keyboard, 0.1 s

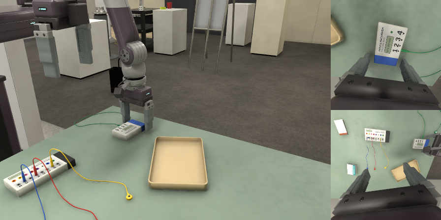R -192 143 547, 0 100 0, 36 0 93, 94. L -94 402 800, 1 100 0, -82 0 57, 84. Camera 424, 0 41 91, 100 1 0

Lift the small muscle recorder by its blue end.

-
